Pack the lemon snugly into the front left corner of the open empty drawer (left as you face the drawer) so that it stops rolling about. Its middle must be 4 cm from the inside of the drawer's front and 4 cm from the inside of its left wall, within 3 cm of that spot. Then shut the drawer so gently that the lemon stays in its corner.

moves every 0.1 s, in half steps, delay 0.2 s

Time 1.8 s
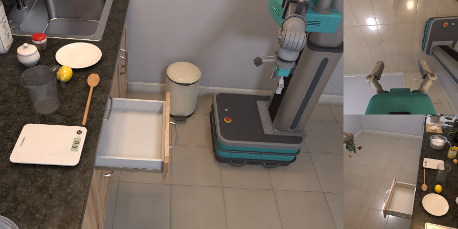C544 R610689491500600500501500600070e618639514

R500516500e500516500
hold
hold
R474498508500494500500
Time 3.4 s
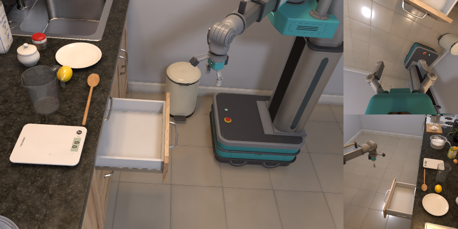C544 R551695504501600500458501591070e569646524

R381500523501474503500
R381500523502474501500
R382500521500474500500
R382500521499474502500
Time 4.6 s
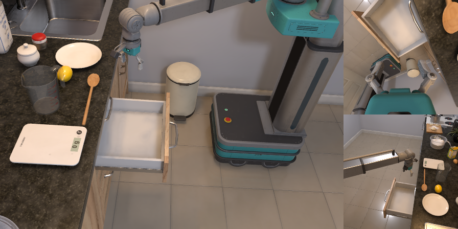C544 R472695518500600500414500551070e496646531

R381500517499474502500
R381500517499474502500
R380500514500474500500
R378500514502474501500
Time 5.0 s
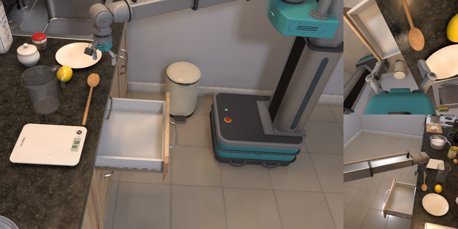C544 R446695522500600499406501533070e470646534

R383500513501476504500
R392498512501478515500
R405496510503480527500
R432494507502484529500
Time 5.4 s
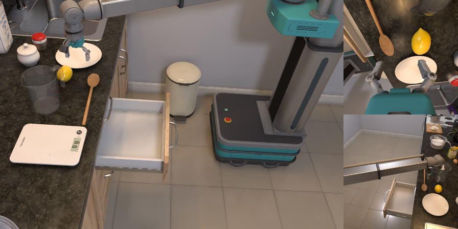C544 R419695524498600500401498515070e445646535

R458494504503490522500
R480494503501496515500
R493496502
R500498500
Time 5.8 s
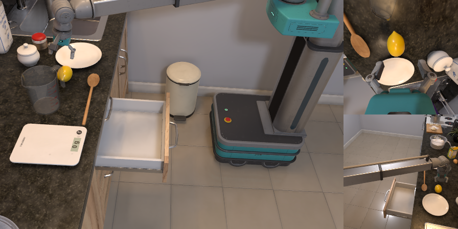C544 R406694526481598501402481504070e438646536

hold
hold
hold
hold
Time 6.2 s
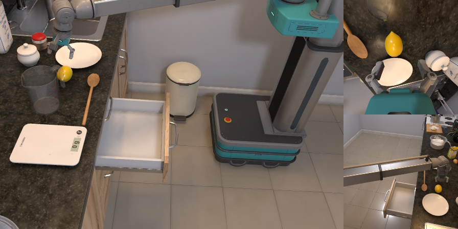C544 R405694526479598500402479504070e438646536

hold
R500502500
R500514500e500516500
R500530500e500532500
R500546500e498540499
R500556500e498544499
R499558502e497544501
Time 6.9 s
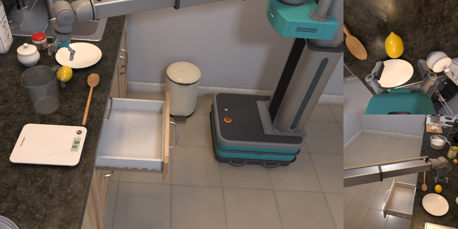C544 R405696526479598500402479504070e438649536

R500556500e500544500
R502554501e500544500
R502554501e501544498
R500552500e500544500
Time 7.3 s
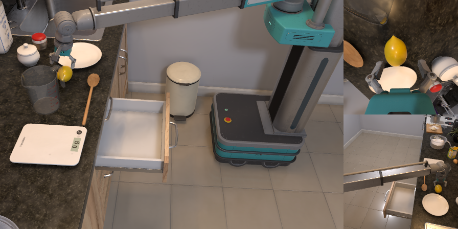C544 R405707526480598500402480504070e438659536

R500542500e503544499
R500524500e503526499
hold
hold
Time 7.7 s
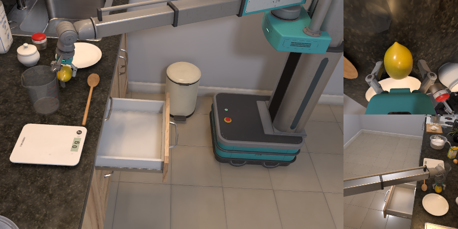C544 R405717526480598500402480504070e438669536

hold
hold
R500500500500500500479
hold
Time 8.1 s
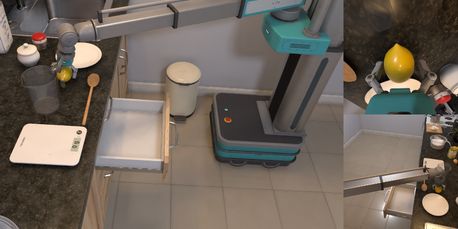C544 R405718526479598500402479504070e438670536

hold
hold
hold
R500500500
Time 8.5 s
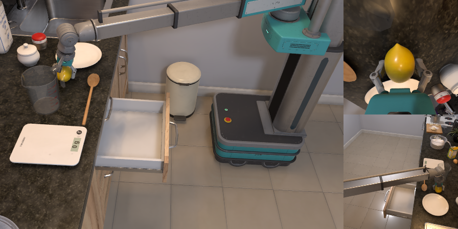C544 R405718526479598500402479504057e438670536

hold
hold
R500500500500500500493
R500500500500500500504
hold
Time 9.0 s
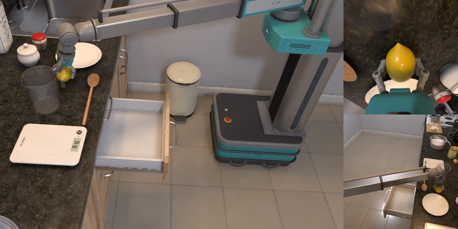C544 R406718526479598500402479504054e438670536

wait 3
R500498500
R500488500e500488500
R500470500e500470500
R499454502e500458500
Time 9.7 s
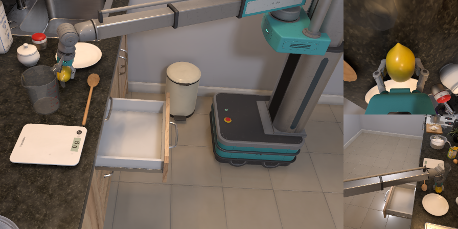C544 R406718526479598500402479504053e438670536

R499446502e502454501
R500450500e503456499
R500460500e501460498
R502476501e500478500
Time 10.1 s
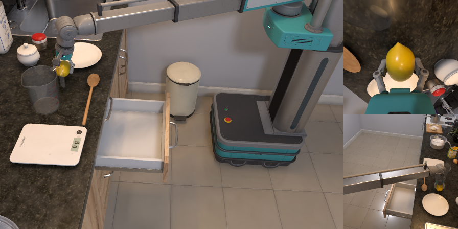C544 R405710526479598500402479504053e438662536

hold
hold
R500500500500500500504
hold
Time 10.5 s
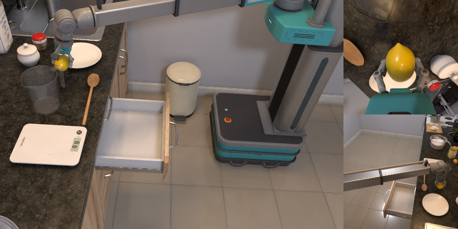C544 R405704526479598500402479504053e438656536

hold
hold
R518502496501492492500
R538504488500482481500
R562504482501470473500
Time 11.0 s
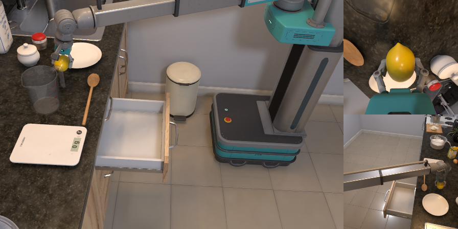C544 R406704526480598500402480503053e438656536

R578502477502460471500
R596500469503450480500
R610498461503444492500
R614498454501442498500
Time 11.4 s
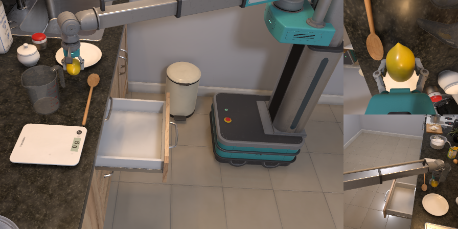C544 R420705522499600499402499478053e442656534

R612498453500442500500
R609500450500442500500
R611498446500444500500
R608498441500444500500
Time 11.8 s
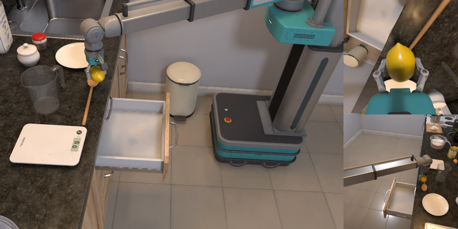C544 R445705512500600500421500438053e463656525

R607500439498444499500
R605500438498444499500
R604498435500446500500
R600498434500448500500
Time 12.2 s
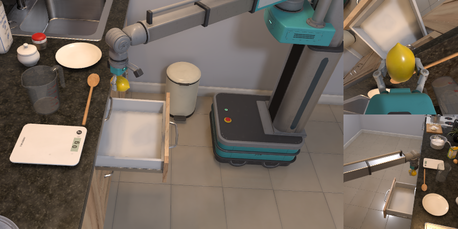C544 R469705499500600500454500411053e486656515

R593500438501452498500
R573500452501462498500
R549500464498474499500
R524498481498488499500
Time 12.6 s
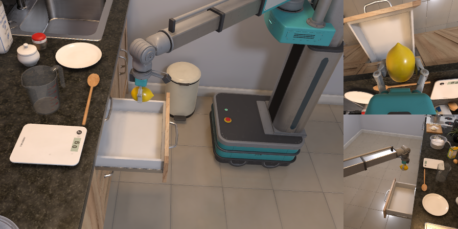C544 R490705485500600500490500400053e506656503

hold
hold
hold
hold
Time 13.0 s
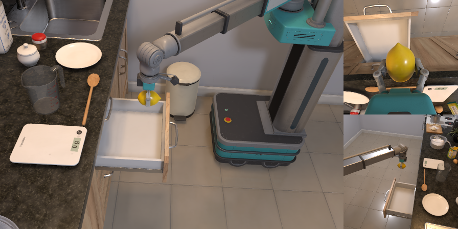C544 R494705482500600500499500400053e512656499

hold
R500502500
R502506501
R502514501e502516501
R500522500e500524500
R500530500e500532500
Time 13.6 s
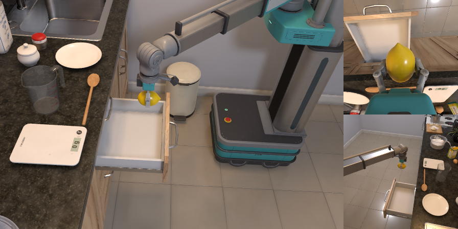C544 R494706482500600500498500400053e512657499

R500536500e500538500
R500544500e500540500
R500550500e500544500
R500556500e500544500
